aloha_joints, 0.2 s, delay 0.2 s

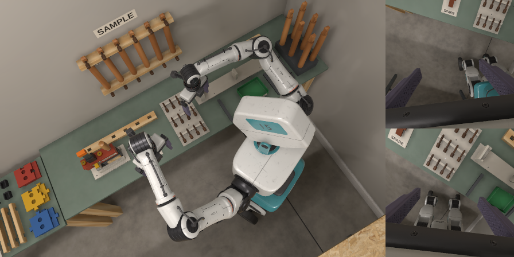R joints 127 11 -99 77 126 -97 65, 441 -21 382, 0 0 -100, 0 -100 0, 128. L joints -15 139 43 86 138 -107 30, 383 304 484, 0 0 -100, 0 -100 0, 128. Torso joints 388. Base. Camera 11 350 1631, 28 -19 -94, -80 -59 -12
[-0.266, 2.434, 0.752, 1.506, 2.415, -1.859, 0.519, 1.00, 2.214, 0.198, -1.736, 1.343, 2.191, -1.688, 1.130, 1.00, 0.388, 0.000, 0.000, 0.000]

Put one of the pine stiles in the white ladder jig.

[-0.263, 2.433, 0.753, 1.509, 2.415, -1.859, 0.522, 1.00, 2.216, 0.199, -1.735, 1.347, 2.191, -1.688, 1.132, 1.00, 0.388, 0.027, 0.000, -0.011]
